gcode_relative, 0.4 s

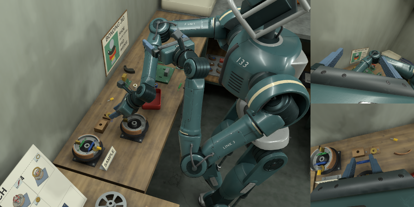R 565 -89 923, 64 -28 -72, -40 -92 0, 39. L 376 -55 1298, 40 -91 -7, -92 -40 2, 110. Base. Camera 492 860 1888, -8 -71 -70, -99 10 0

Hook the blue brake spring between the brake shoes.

T1 G91 G1 X-76.1 Y29.6 Z0.2 A0.0 B0.0 C0.0 S33.5
